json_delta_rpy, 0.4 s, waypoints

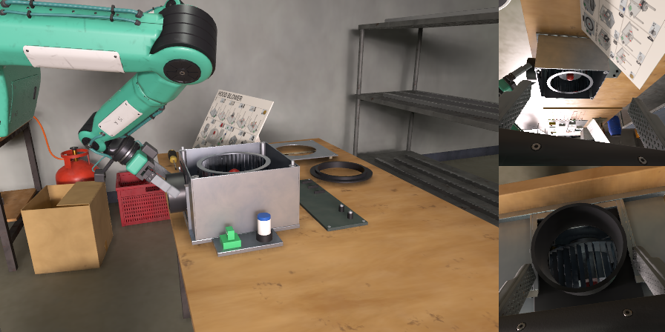R 439 -59 109, 71 1 -70, -2 100 0, 110. L 575 337 384, 14 -59 -79, 99 1 16, 110. Base. Camera 385 -984 439, 26 92 -30, 96 -28 -3

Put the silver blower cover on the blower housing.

{"right": {"position": {"x": -8.8, "y": 2.2, "z": 92.2}, "rotation": {"roll": 0.0, "pitch": 0.1, "yaw": -0.5}}, "left": {"position": {"x": -0.1, "y": 0.0, "z": 0.0}}, "base": {"forward": -0.1, "left": -0.1, "turn_left": 0.0}}
